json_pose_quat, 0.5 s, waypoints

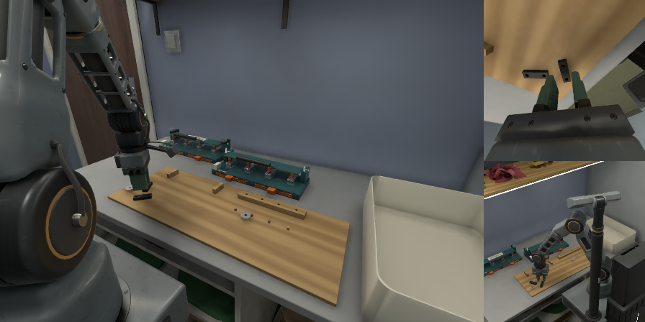R 360 215 62, 0 0 -100, -75 -66 0, 26. Base. Camera 11 -287 377, 81 42 -41, 46 -89 1
{"arm": {"position": [0.360, 0.215, 0.062], "rotation": [0.001, 0.910, -0.414, 0.002], "gripper": 0.026}, "base": [0.000, 0.000, 0.000]}

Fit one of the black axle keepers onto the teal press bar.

{"arm": {"position": [0.358, 0.217, 0.024], "rotation": [0.001, 0.913, -0.408, 0.000]}}
